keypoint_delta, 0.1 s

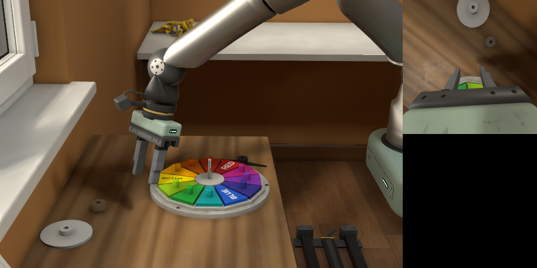R -112 517 1089, -20 96 -18, -65 0 76, 46. Base. Camera 603, 0 37 93, 100 0 0

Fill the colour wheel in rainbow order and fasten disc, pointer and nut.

R459515466473495495487494505 B500500500
